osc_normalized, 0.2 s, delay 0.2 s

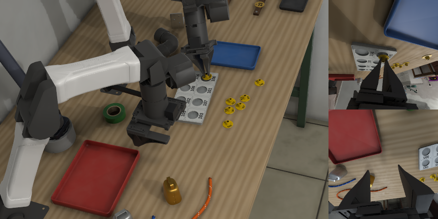R 269 9 107, -5 1 -100, 1 100 1, 75. L 316 331 30, 25 -46 -85, 96 24 15, 10. Camera 763 -757 1083, -34 62 -71, 92 37 -12

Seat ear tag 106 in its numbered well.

[0.000, 0.000, 0.000, 0.000, 0.000, 0.000, -1.00, -0.008, -0.003, -0.025, -0.009, 0.027, 0.000, 1.00]
